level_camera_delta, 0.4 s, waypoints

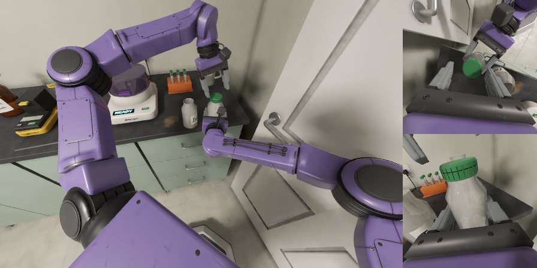R 60 398 473, 8 14 99, 100 0 -8, 66. L 59 286 469, 27 96 -9, -92 22 -34, 70. Camera 1357, 0 76 65, 100 0 0

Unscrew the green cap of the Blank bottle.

R500500500500500500490 L500495499516545527500
